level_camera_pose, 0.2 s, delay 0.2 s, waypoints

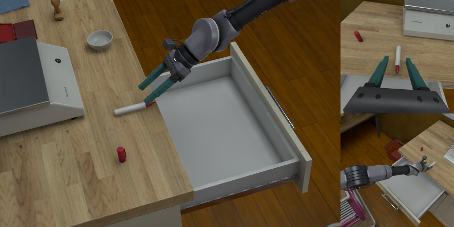R -146 1065 1177, -77 59 -24, -30 -1 95, 50. Camera 2034, -5 70 71, 100 7 0
R463766544423559476470499595050

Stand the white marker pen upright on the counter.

R462767545422558476471499596050
